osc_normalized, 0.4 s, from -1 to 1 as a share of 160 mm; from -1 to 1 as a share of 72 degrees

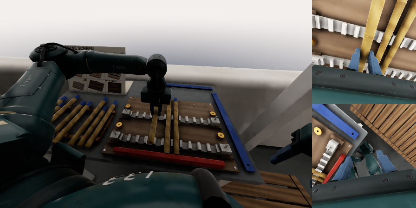R 305 -251 138, 0 1 -100, -41 -91 -1, 61. L 403 150 86, -1 1 -100, 25 -97 -1, 20. Base. Head 22 42. Camera 107 31 424, 69 28 -67, 37 -93 0

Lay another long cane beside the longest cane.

[0.000, 0.000, 0.000, 0.000, 0.000, 0.000, -0.12, 0.032, -0.112, -0.139, -0.004, 0.003, 0.004, 1.00, 0.000, 0.000, 0.000, 0.000, 0.000]
